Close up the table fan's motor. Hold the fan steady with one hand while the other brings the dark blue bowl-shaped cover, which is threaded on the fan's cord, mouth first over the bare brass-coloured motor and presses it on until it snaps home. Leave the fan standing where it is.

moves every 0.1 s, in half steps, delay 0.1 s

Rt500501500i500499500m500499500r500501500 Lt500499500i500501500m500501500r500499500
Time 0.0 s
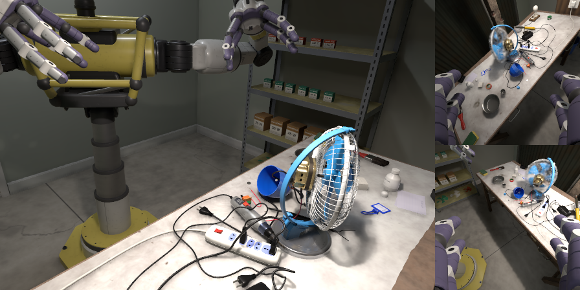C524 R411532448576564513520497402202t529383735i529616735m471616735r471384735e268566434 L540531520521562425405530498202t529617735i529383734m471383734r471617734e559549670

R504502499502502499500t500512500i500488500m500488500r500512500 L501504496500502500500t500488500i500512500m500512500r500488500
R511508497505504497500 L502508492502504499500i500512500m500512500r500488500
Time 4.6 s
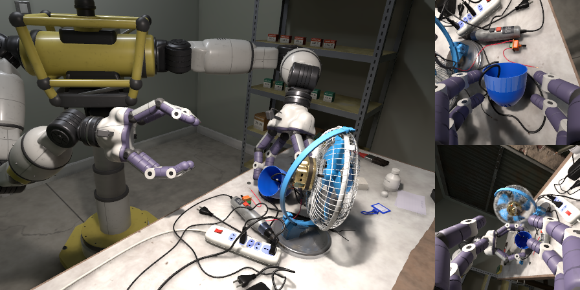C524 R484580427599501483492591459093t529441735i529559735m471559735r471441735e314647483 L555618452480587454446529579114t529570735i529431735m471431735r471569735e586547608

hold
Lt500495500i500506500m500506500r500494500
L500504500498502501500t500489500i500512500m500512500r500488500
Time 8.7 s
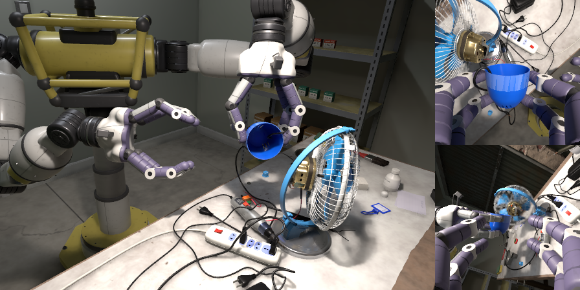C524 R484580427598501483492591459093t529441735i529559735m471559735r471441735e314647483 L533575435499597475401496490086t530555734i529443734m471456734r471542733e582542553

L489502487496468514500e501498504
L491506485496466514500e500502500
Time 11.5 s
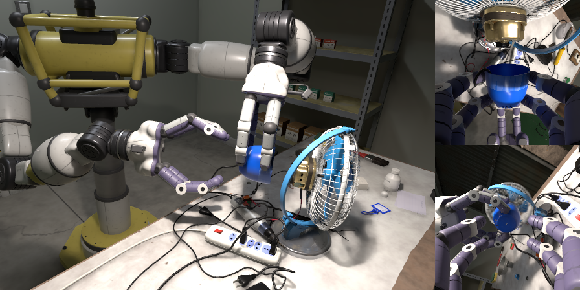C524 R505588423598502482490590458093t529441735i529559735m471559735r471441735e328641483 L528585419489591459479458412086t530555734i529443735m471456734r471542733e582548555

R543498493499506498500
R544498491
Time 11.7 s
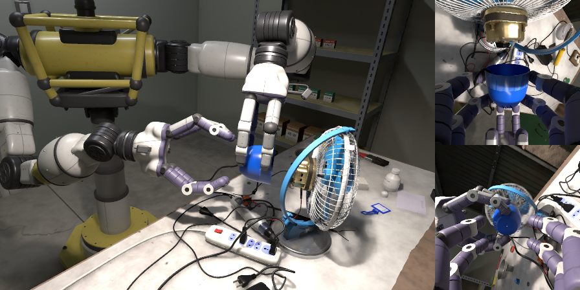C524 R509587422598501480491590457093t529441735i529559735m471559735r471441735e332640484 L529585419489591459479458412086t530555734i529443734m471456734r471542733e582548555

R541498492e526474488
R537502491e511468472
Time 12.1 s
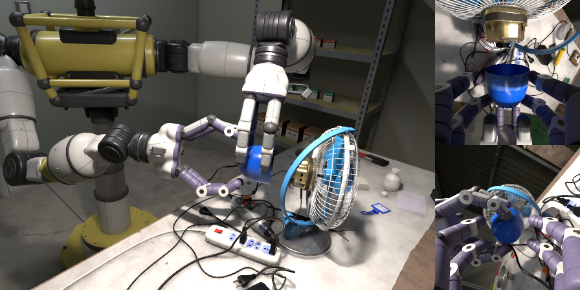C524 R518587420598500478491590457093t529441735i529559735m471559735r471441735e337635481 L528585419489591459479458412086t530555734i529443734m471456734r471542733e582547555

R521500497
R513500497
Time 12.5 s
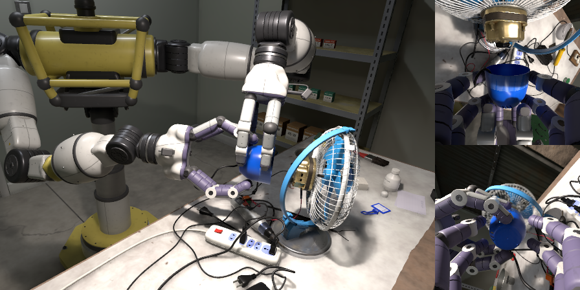C524 R523587419598500478491590457093t529441735i529559735m471559735r471441735e341632480 L528585419489591459479458412086t530555734i529443734m471456734r471542733e582547555

hold
hold
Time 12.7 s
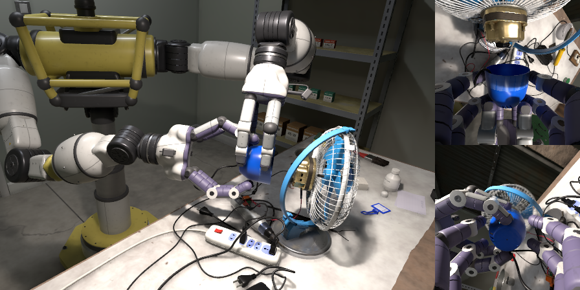C524 R524587419598500478491590457093t529441735i529559735m471559735r471441735e341631480 L528585419489591459479458412086t530555734i529443734m471456734r471542733e582548555

hold
R500498500t500512500i500488500m500488500r500512500
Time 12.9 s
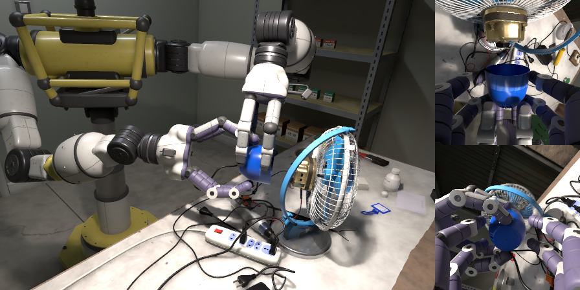C524 R524587419598500478490590457093t529441735i529559735m471559735r471441735e341631480 L528585419489591459479458412086t530555734i529443734m471456734r471542733e583548555

hold
Rt500512500i500488500m500488500r500512500
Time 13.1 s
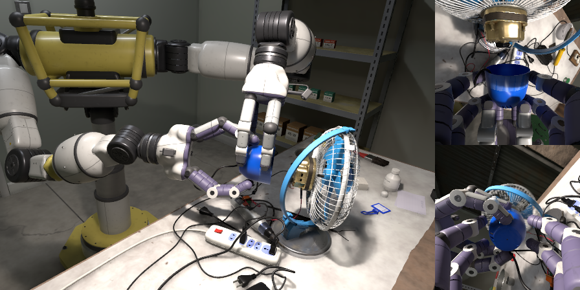C524 R524587419598500478490590457075t529450735i529551735m471551735r471449735e341631480 L528585419489591459479458412086t530555734i529443734m471456734r471542733e583548555

Rt500511500i500488500m500488500r500512500
Rt500506498i500490498m500490498r500509498
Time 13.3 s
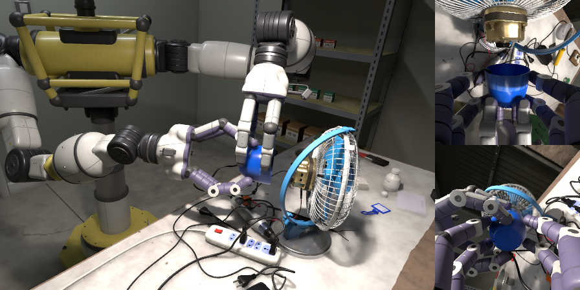C524 R524587419598500478490590457069t529453735i529548735m471548735r471453735e341631480 L528585419489591459479458412086t530555734i529443735m471456734r471542733e583548555

Rt500515495i500476493m500476493r500523493
Rt500526491i500462487m500462487r500537487
Rt500528491i500461486m500460486r500540486
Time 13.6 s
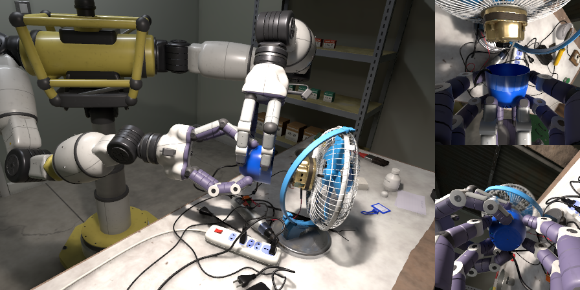C524 R524587419598500478490590457064t530455734i529545734m471545734r471455734e341631480 L528585419489591459479458412086t530555734i529443735m471456734r471542734e582548555

Rt500527492
Rm500461487
hold
Rt499526492
hold
Lt500473494i500540490m500535489r500466489
Lt500490499i500519497m500511497r500490498
Lt500509501i500494500m500483501r500519501
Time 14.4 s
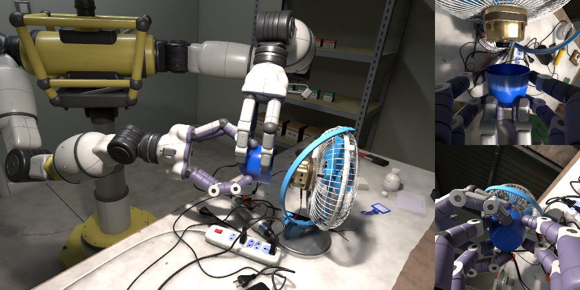C524 R524587419598500478490590457063t530456734i529545734m471545734r471455734e341631480 L528585419489591459479458412087t530555734i529443735m471456734r471543734e582547555

Lt500516501i500486500m500473501r500528501
Lt500517500i500483500m500471500r500531500
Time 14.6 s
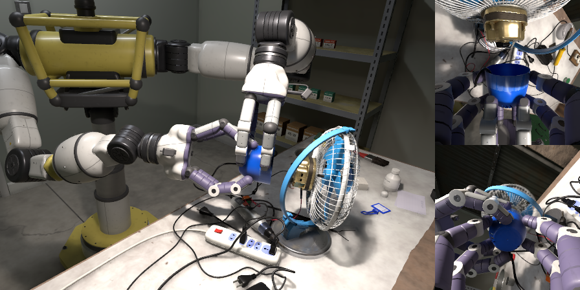C524 R524587419598500478490590457063t530456734i529545734m471545734r471455734e341631480 L528585419489591459479458412089t530557735i529443735m471453734r471546734e582547555

Lt500509500m500483500r500516500
Lt500502500i500496500m500496500r500504500
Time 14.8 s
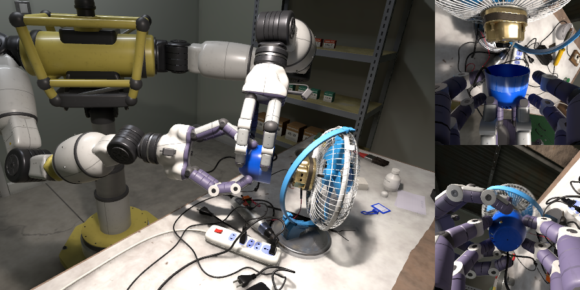C524 R524587419598500478490590457063t530456734i529545734m471545734r471455734e341631480 L529585419489591459479458412113t530570735i529432735m471432735r471568735e582548556

Lt500499500i500501500m500501500
L499494502
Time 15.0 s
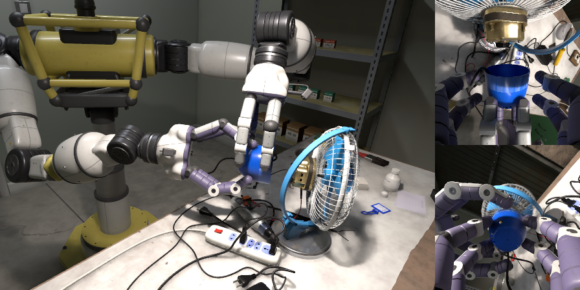C524 R524587419598500478490590457063t530456734i529545734m471545734r471455734e341631480 L529585419489591459479458412120t530573735i529427735m471427735r471573735e583548555

L502486507
L505470514m500501500
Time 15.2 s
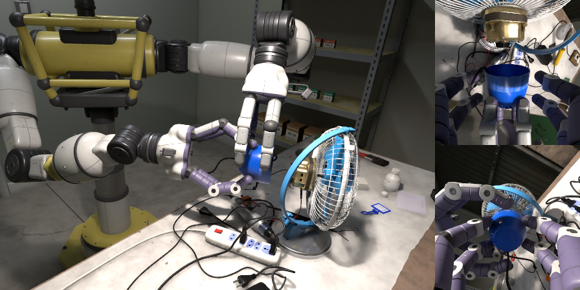C524 R524587419598500478490590457063t530456734i529545734m471545734r471455734e341631480 L528584419489591459479458412118t530572735i529428735m471428735r471572735e582547556

Re502500501 L507450522e503480511
L508436527500502500500e503474513
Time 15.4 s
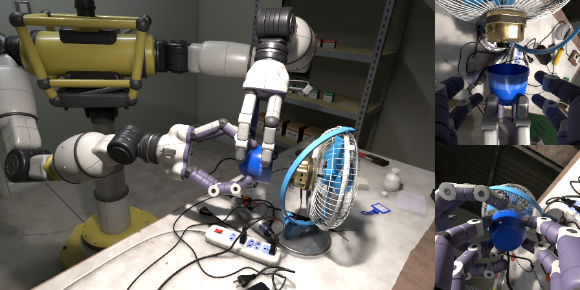C524 R524587419598500478490590457063t530456734i529545734m471545734r471455734e341631480 L529580421489590459479457412118t530572735i529429735m471428735r471572735e583545557

L511428530
L516436525501508496500
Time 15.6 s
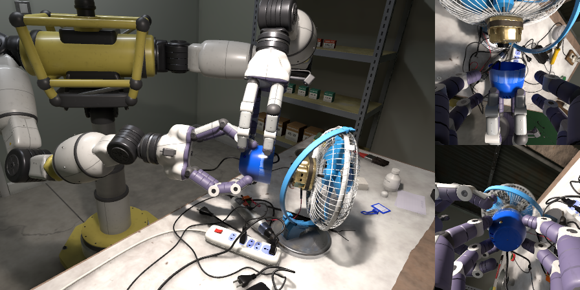C524 R524587419598500478490590457063t530456734i529545734m471545734r471455734e341631480 L530575423489590459479457412118t530572735i529429735m471428735r471572735e583544558

L523452514502518492500
L532462502501524488500
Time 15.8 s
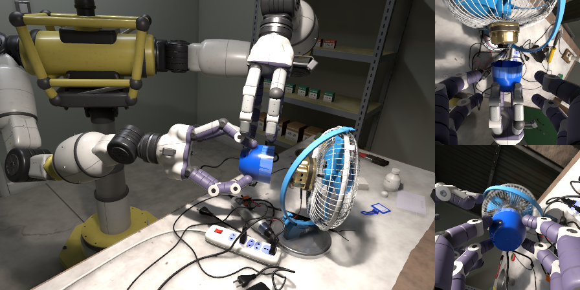C524 R524587419598500478490590457063t530456734i529545734m471545734r471455734e341631480 L531567427489590458476457413118t530572735i529429735m471428735r471572735e583542559

L536470497502530486500
L539476494500532484500
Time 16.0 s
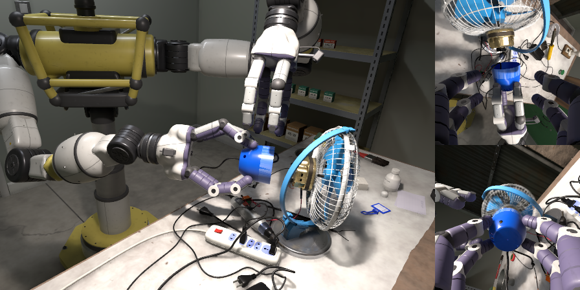C524 R524587419598500478490590457063t530456734i529545734m471545734r471455734e341631480 L536562427489591460463459417118t530572735i529429735m471428735r471572735e583540557

L539478492500532484500
R502500501504500499500 L539478492498532483500
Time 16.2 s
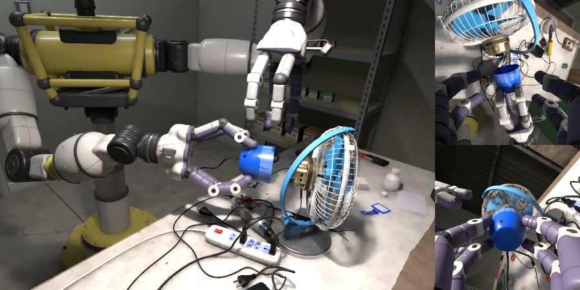C524 R524587419598500478490590457063t530456734i529545734m471545734r471455734e341631480 L540559426489592462450461423118t530572735i529429735m471428735r471572735e582539556

R504500499507500498500 L539476492498532483500
R506502500509500498500 L539478494498532483500
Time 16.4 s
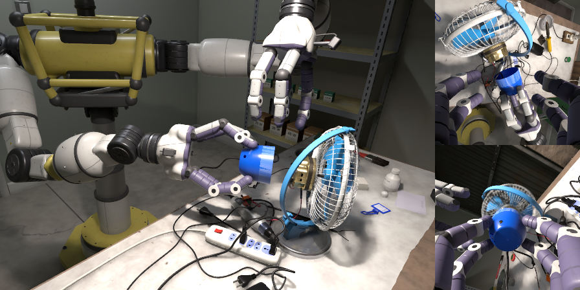C524 R524587419598500478491591459063t530456734i529545734m471545734r471455734e342631481 L543557426489592462441463428118t530572735i529429735m471428735r471572735e582539555

R507502498511500499500e504498499 L539478492498532483500
R506502500511502497500e502496494 L539478492498530483500
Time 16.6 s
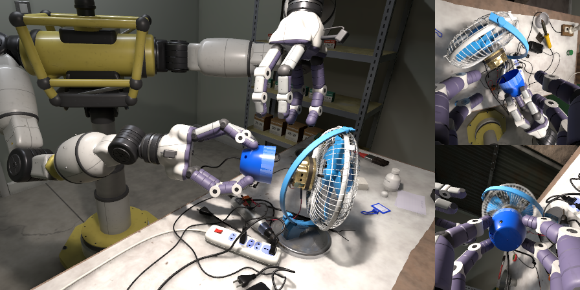C524 R525587419598500478491592462063t530456734i529545734m471545734r471455734e343631482 L548555425489592463430467437118t530572735i529429735m471428735r471572735e582538554

R506502500511502497500 L539482492499530481500
R506502500511500499500e503494497 L541488492499532481500
